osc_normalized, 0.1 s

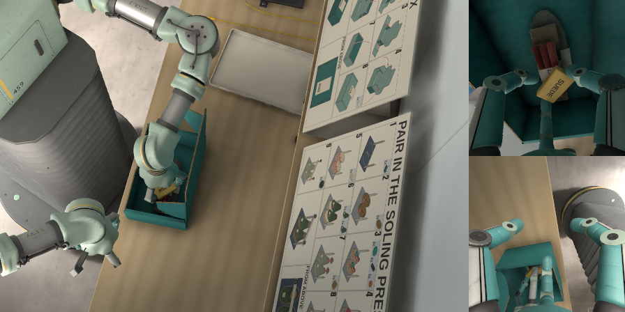R 456 -217 131, 0 2 -100, -93 37 0, 74, tips 0 -45 147, 39 23 147, -39 23 146. L 461 2 52, 0 0 -100, 80 60 0, 51, tips 0 39 147, 18 -11 143, -34 -21 147. Base. Camera 842 -336 1593, -16 31 -94, 84 54 4

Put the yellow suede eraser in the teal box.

[0.000, 0.000, 0.000, 0.000, 0.000, 0.000, -0.04, 0.000, 0.000, 0.000, 0.000, 0.000, 0.000, 0.000, 0.000, 0.000, 0.000, 0.000, 0.000, 0.000, 0.000, 0.000, 0.50, 0.000, 0.000, 0.000, 0.000, 0.000, 0.000, 0.000, 0.000, 0.000, 0.000, 0.000, 0.000]
